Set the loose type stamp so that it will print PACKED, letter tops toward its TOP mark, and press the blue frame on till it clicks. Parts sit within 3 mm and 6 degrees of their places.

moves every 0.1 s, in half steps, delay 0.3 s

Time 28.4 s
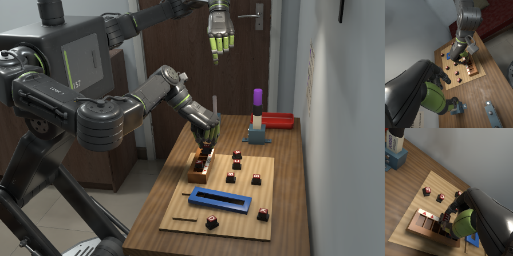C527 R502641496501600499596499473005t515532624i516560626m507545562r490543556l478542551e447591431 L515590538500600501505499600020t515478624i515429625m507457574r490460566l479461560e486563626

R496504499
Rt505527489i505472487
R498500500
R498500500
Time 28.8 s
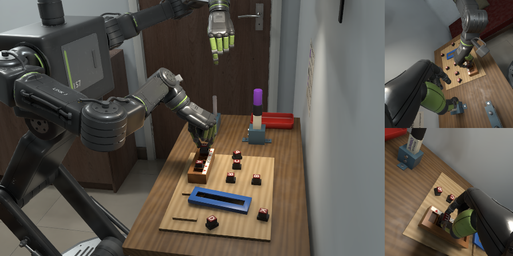C527 R501643498501600500597499478005t515533624i516560626m507545562r490543556l478542551e448592432 L515590538500600501505499600020t515478624i515429625m507457574r490460566l479461560e486563626

hold
hold
hold
R496498497500498500500
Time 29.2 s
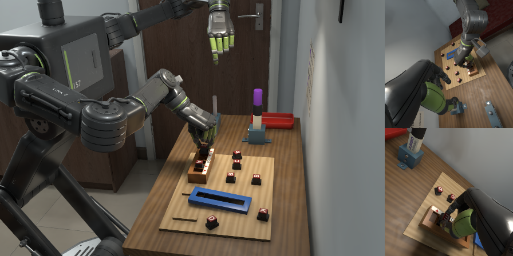C527 R501643498501600500597499477005t517533624i515560626m507545562r490543556l478542551e448592432 L515590538500600501505499600020t515478624i515429625m507457574r490460566l479461560e486563626

R497502495500496500500t501527489
R497506495500494500500
R496508497
R496508499
R498508500
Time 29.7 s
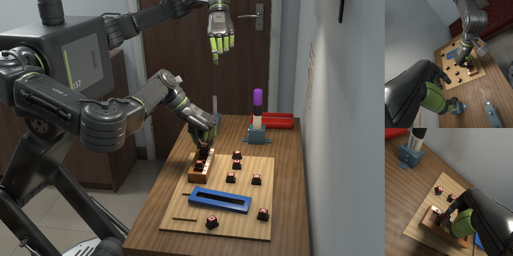C527 R501644498501600500598499479005t517533624i515560626m507545562r490543556l478542551e447592431 L515590538500600501505499600020t515478624i515429625m507457574r490460566l479461560e486563626

R498508498
R498508498
R498506498
hold
